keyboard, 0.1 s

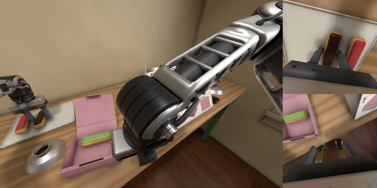R -7 283 137, -7 97 21, 95 0 30, 95. L -533 394 354, 0 100 0, -86 0 -51, 49. Base. Camera 414, 0 56 83, 100 0 0

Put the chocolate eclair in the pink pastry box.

L> x4
